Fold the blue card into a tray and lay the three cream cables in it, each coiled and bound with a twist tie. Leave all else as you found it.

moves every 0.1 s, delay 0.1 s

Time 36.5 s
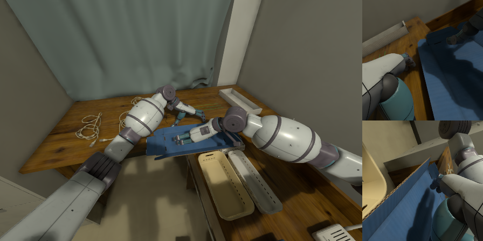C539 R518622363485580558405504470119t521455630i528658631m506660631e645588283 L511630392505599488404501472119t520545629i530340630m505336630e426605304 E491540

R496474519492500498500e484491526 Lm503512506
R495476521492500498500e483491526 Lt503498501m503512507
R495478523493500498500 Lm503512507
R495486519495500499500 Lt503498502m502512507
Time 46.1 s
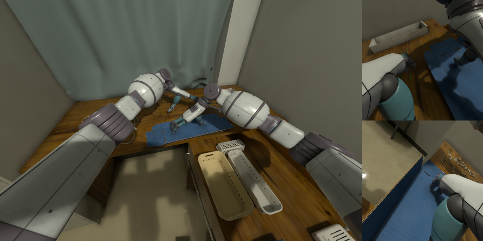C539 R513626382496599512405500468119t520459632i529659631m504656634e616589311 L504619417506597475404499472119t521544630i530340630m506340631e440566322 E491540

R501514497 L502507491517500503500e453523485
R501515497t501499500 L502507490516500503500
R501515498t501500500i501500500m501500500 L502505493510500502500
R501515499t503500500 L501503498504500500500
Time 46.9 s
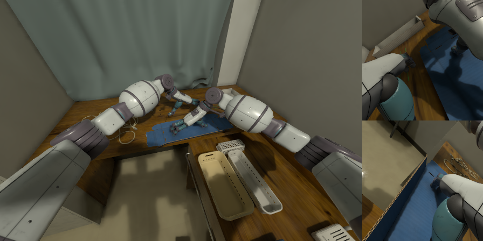C539 R514629380495599514405500468119t518455629i529661629m504661630e619589309 L505622414500600500404501471119t521544630i530340630m506340631e420577316 E491540

Rm504498503 L500501501
Rt507501501i504498502 L500500501
Rt508501501
Ri503497502m503497503
Rt508501501m503497503
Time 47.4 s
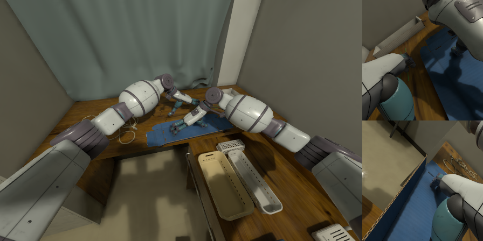C539 R514629380495599514405499468119t520455629i530660630m505661631e619589309 L505622413501600500404501471119t521544630i530340630m506340631e419577316 E491540

hold
Rt509502501 L500505499
L498513496500499500500
Rm504496503 L497520494500497500500
R501515499499500499500i502497502 L496522494500497500500
Rt509502502 L498517494500498500500
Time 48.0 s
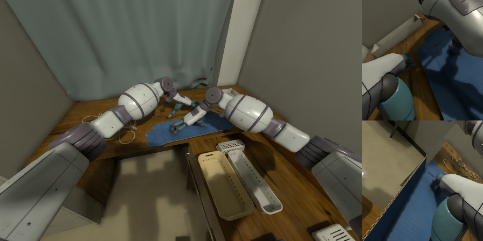C539 R514629380495599514405499468119t520455629i530660630m505661631e619589309 L504626412501600500405501470119t521544630i530340630m506340631e417580314 E491540

L500511494
Rm503496503 L503505494
Rt509503502i501497502 L503504494t501500500
L502503495
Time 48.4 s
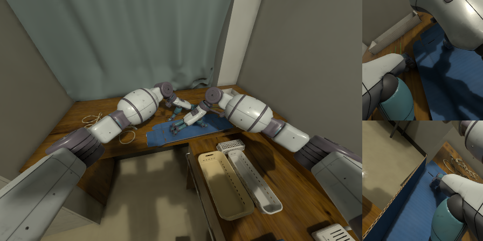C539 R514629380495599514405499468119t521455629i531660630m506661631e619589309 L504630409500600501405500468119t520545630i530340630m506339631e415583312 E491540

L501503497t502499500m500501501
Rm503495503 L501503499499500500500
hold
Rt509504502i500497502 Lt504500500
Li502500500
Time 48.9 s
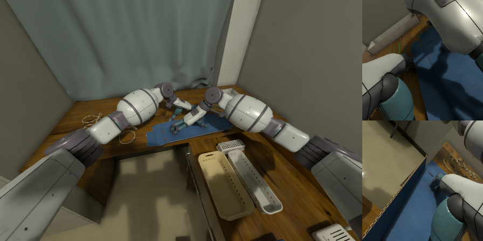C539 R514629380495599514405499468119t522455629i531660630m506661631e619589309 L505630407500600500405500468119t519544630i529340630m505339631e414583312 E491540

Ri500496503m503495504 L501503499t505500500m501501501
L502503497i503501500
Rt507504503 L502502495i503501501m501502502
Rm502495504 L502501495t506500500
Rt505505503i499496503 L502500496
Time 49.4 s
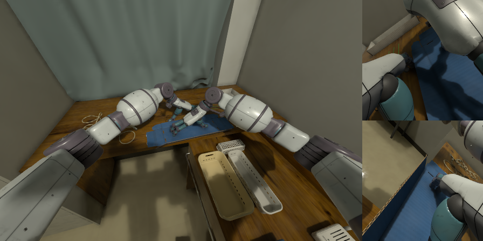C539 R514629380495599513405499467119t524454629i531660630m507661631e619589309 L505630406500600500405500468119t519544630i529340630m506339631e413584312 E491540

Rt504505503 Lt507501499
Rt503505503 Lt508502499m500499499
Rt502505503i498496502 Lt509502499i504502502
Rm500494503 Li505502502
Rt502506503 L502502498t510502499
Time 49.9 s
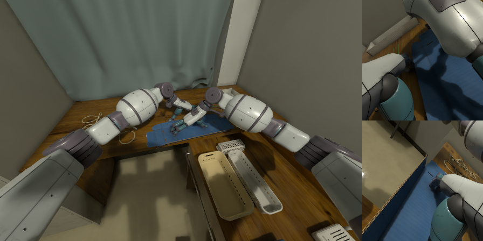C539 R514629380495599513405499467119t524455629i531660631m507661631e619589309 L505629406500600500405500468119t519544630i528340630m506340632e413584311 E491540

Rt501506503 L503500496499500500500
Rm500494504 L503498495498500499500t511502499i506502502e496497500
Rt501506503 L503497494497499499500
L503498493496499499500t512501499
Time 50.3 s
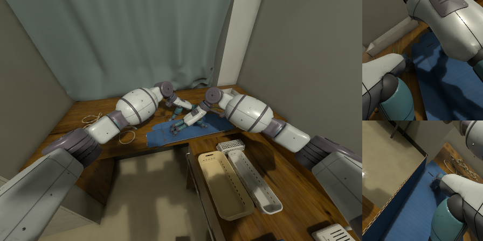C539 R514628379495599513405499467119t523455629i530660630m507661631e619589309 L505628405501600498405501468119t518545630i528340630m506340632e413583312 E491540

Rt501506503 L504498493495500499500i507502501
L504499493494500499500t513501498i508502501
Rt500506504 L504500492492500498500t513501498
Ri498497503m499493505 L504502493493500498500t514501498i509502502
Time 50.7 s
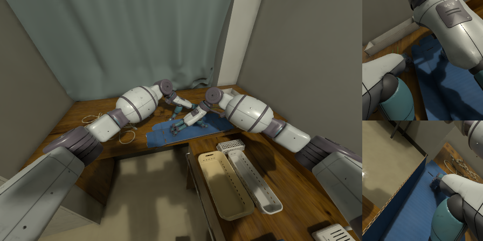C539 R514628379495599513405499467119t523455630i530660630m507661631e620589309 L506626403503599490405500468119t519544630i528340630m506340632e414581313 E491540

Rm498493505 L504503494
Rt499506504m497492505
Li509503503
hold
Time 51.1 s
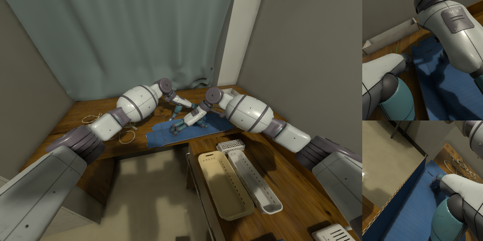C539 R514628379495599513406499467119t523455630i530660631m508661631e620589309 L506625402505599485405500468119t521544630i529340630m506340632e416581313 E491540

Rt498506503m497492504
Rt498507504
Rm497492504
Ri500497502m497492504 L505504494497500500500t510502498i508504503
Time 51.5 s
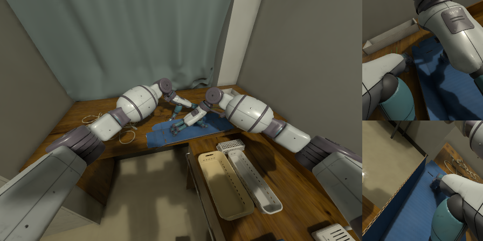C539 R514628379495599513406499467119t522455630i529660631m506661631e620589309 L506625402505599485405500468119t523544630i530339630m506340632e416581313 E491540

L505503491492500498500t510502497
Rt498507504 L506503489490500498500i507504503
L505503490490500498500t507501498
L505501491490500498500t505501498
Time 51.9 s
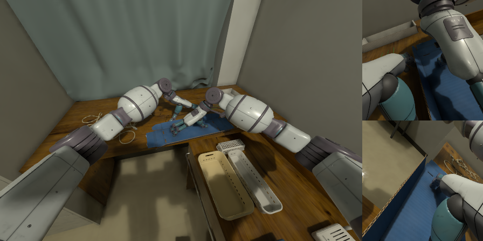C539 R514628379495599514405499468119t522455630i529660631m505660631e620589309 L507624399508596474405500468119t526545630i534341631m506340632e417582314 E491540

Ri500496502 L505502491490500498500t504501498i503503502
L505501490491500498500t504501498i502502502
Rm499493505 L504501490491500498500t503501498i501502501
Rm500494505 L504501490491500498500t503501498i501502501
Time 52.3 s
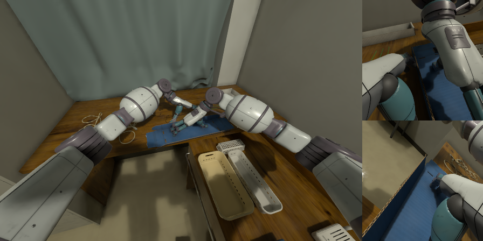C539 R514628379495599514405499468119t521455630i530660630m505659631e620589309 L508624394512591461405499468119t524545630i533341631m506340632e420583314 E491540

L505502490492501498500t503501498
L505503490495501499500i502502501
Rm500494504 L505504489497500500500i503501501
L504504492i504501501
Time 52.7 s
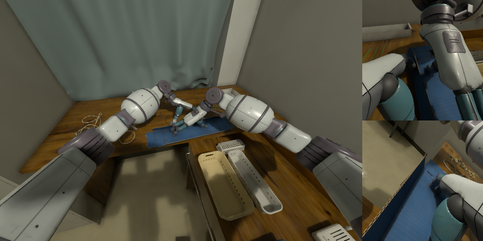C539 R514628379495599514405499469119t521456630i530659631m505660632e620589309 L509624390514587453405498468119t521544630i529341631m506340632e422584314 E491540

Ri499498502
Rm501494504
Rt498506504
Ri500498501 L502503500i503501501
Rm501495504 L500501507505500502500e496494501
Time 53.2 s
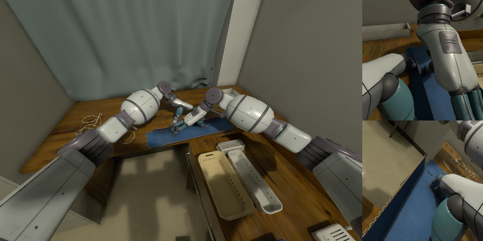C539 R514628379495599514405499469119t521456630i530659631m505660632e620589309 L510624389514587452405498468119t521544630i530341631m506340632e421585314 E491540

R500515502 L497498516512500503500e492490502
R500509502 L495496520515500504500
R500502501499498499500m501495503 L495496520515500505500
R500491500499497499500t499505503 L495494519515500505500t501501497i499500500
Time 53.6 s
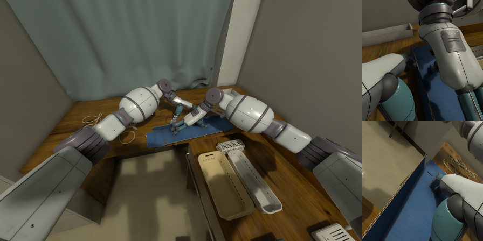C539 R514628379495599514405499469119t520456630i530659631m505660632e620589309 L508623394511593464405499468119t524545630i533341631m506340632e419582314 E491540

R500480498499497499500t500504503i499500500m502496502 L496491517515500504500t501502497
R499470497500497500500t501500500i500502499m501502499 L496489515514500504500t498501499
R499469496500497500500t502496497m500504497 L495489514513500504500t498501499i498499499
R500480498t501495497m499504497 L497493510509500502500
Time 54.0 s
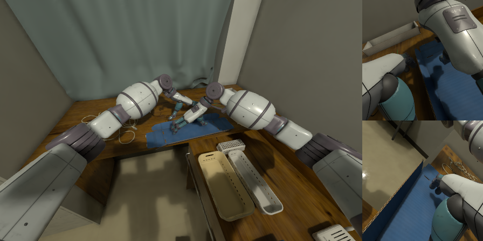C540 R514623378495599513406500466119t520461633i529658632m506655635e620586309 L507621401506598481405499468119t524544631i532341631m506340632e416579313 E491540

Rt501496497m499503498 L499499504504500501500
hold
hold
hold
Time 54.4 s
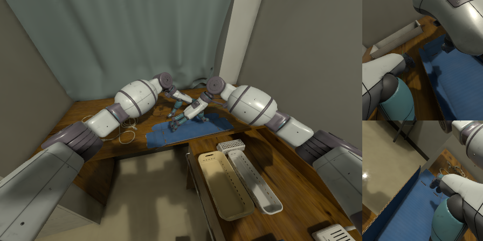C540 R514616377495599513407500464119t521456630i530659631m506660632e619585311 L505618405503600492405500468119t522544630i530340630m506340632e414578314 E491540

L500500500
R500500499
R500500499
R500500499
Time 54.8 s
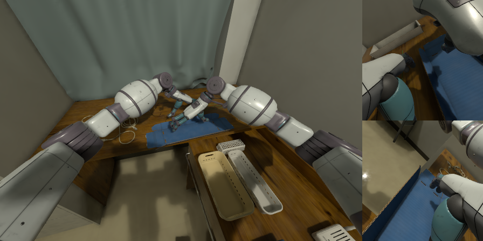C539 R514616377495599513407500464119t521456630i530659631m506660632e619585311 L505618405503600492405500468119t522544630i530340630m506340632e414578314 E491540

hold
hold
R506499502499507500500t500502501i500498501m500498501 L501499496500494500500t500498501i500501501m500502501
R513498504499513500500t500505504i500495505m500495505 L503498493500488500500t500495504i500505505m500505505
R517497505499516501500t500505504i500496503m500497501e520494488 L503497490501485501500t500492508i500508508m500508508e480501493
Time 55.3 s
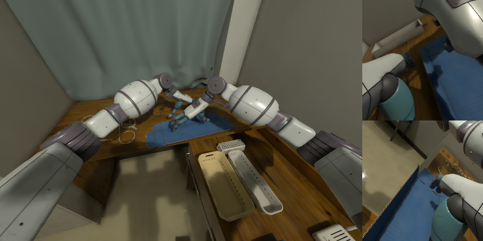C540 R515615377496599512404500470119t521457631i530659631m506659632e620585310 L506618404503600492407500463119t522543631i530341631m506341632e414578313 E491540

R516497505499517501500t500501501i500500501m500500501 L504496490501485501500t500489510i500510510m500510510e482499494
R516497505499517501500t500501501i500499501m500499502 L503496491501485501500t500488510i500511510m500511510e485499494
R516497505499516501500t500507505i500494503m500497502 L503497491500485500500t500489507i500512509m500512509e488500495
R516497506499516501500t501501500i500499501m500499501 L503498491500485500500i500512508m500512508
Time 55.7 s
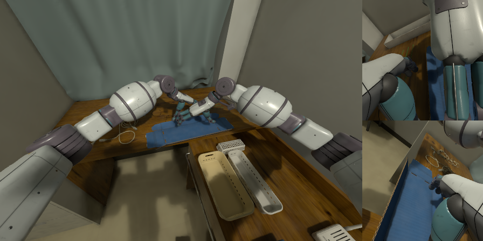C539 R522614380498599511400498494119t521460634i530656634m506657635e628582305 L507616400503600494418499443119t521531642i530352643m506352644e406578311 E491540

R516498506499517501500m500499500 L503498491500485501500t500496502i500512507m499512507
R516497505499517501500i500503499 L504497491501486501500t500498502i500511507m499511507
R516497505499517501500t500498499m499500501 L504497491501486501500t501498501i500511506m500511504
R516496507499517501500t500499500 L505498490500485501500t501497502i500511504m500511502
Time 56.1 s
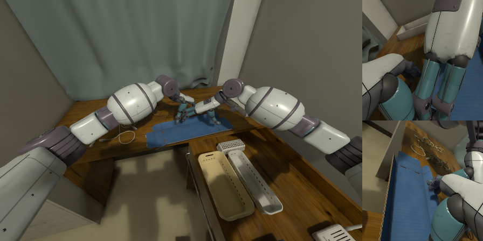C540 R529613381499599510402497517119t521462634i530655635m510654636e635581300 L508615397503600494432498427119t520523646i530366652m505367653e402578309 E491540

R516496508498518501500 L505498489501485501500t502494503i500512502m500511500
R516497506497518501500m498501499 L504498490502485501500t500504497i500510500m500511500
R516497505498517501500m500500499 L503497491501485501500i500509500m500511501
R516497505499517501500 L504497491501485501500t500507496i500509500m500511500e502497502
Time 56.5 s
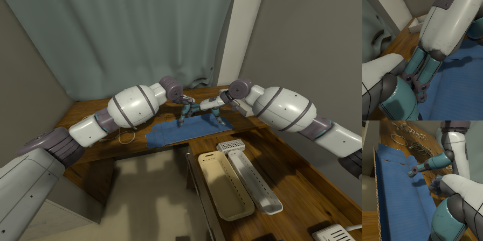C540 R536611384500600508409496542119t521461634i530655635m505655636e640579295 L510614393504600496449499414119t521522647i530381655m506381654e401579308 E491540

R517497506499517500500m499500500 L504497491500485502500i500500501m500511500
R520497509498519501500m496500501 L502497490501485501500i500498501m500511500
R522496512497521503500m492500501 L502499488502485500500i500499500m500511500
R519495511496522503500m492501500 L504500486504486500500t500501499i501501500m500507500
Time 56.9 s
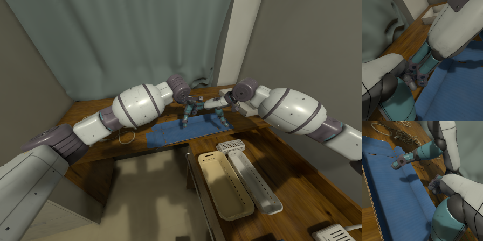C540 R542611385502600508420497559119t521461634i531655635m512654637e643577291 L511612390502600495471496404119t522527644i529378654m506394654e404577310 E491540

R516497506496520502500m494501500 L504498489503486501500t500492503i500507501m500500499
R516498505498519501500m498500500 L503497491501486501500t500501499i500501500m500501500
R517497505498518501500e506494495 L504497491501486501500t500499501i500505500m500504500
R516497505498517501500e505494496 L504497491501486501500t500498502i500506499
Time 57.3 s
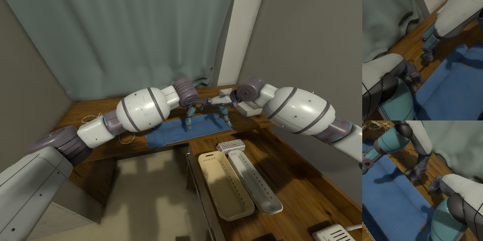C540 R549609388501600504437497577119t521461634i530655635m505655637e646575289 L513611386502600498489498401111t522523646i530384655m506398654e407579310 E491540

R516497506499517500500e504495497 L504497491500485501500t500494504i500509500m500504500
R516498505499517500500 L504497492500485502500i500510500
R516497505499517500500 L504497492500485502500t500497502i500510500
R516497506499516501500 L505497491500486502500t500496502i500511500e515496507
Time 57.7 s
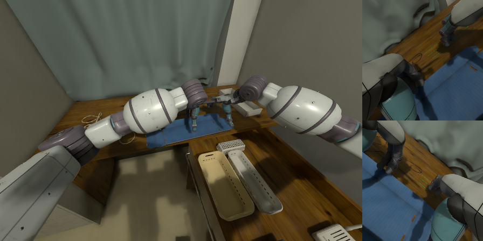C539 R556608390500600502458499591119t521461634i530655635m505655637e648573287 L514610382502600499510499401102t521521648i530393655m506403654e412580312 E491540

R515497505499515500500 L503497491500486502500t500493503i500505500e512489508
R510499503499510500500 L502498495500491501500t500491504i500504500e507490506
Lt500490503
Lt500490502
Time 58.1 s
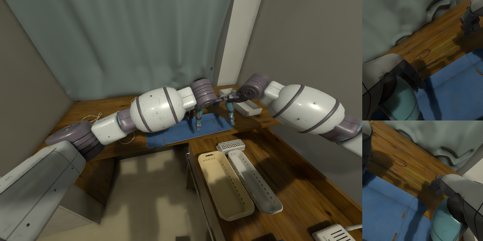C540 R561607392499600500478499597119t521461634i530655635m505655637e648573287 L516608379500600500529500404091t521514651i530402655m506403654e416577315 E491540

Lt500491501
L500500500t500492500
Lt500491500
L501499499t500490500
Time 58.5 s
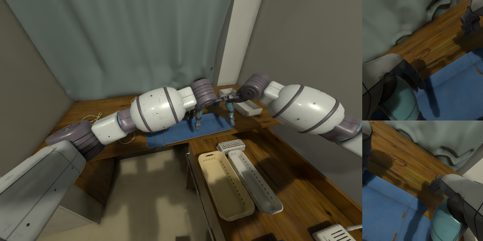C540 R561607392499600500478500598119t521461634i530655635m505655637e649573287 L516608379500600500529500404077t521501654i529403655m506403654e417577315 E491540

Lt500489500
L500500499t500489500
Lt500489500
Lt500493500i500505500m500503500
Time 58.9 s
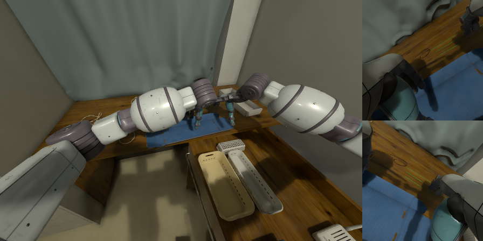C540 R561607392500600500478500598119t521461634i530655635m505655637e649573287 L516608378500600500529500404064t521488654i530403655m506403654e417577315 E491540

Lt501480498i500515498m500508499
Lt500499500i501500500m500500501
R500505500 L500505500t500499500i500496500m500498500
R501514501 L501516501i500491501m500495501
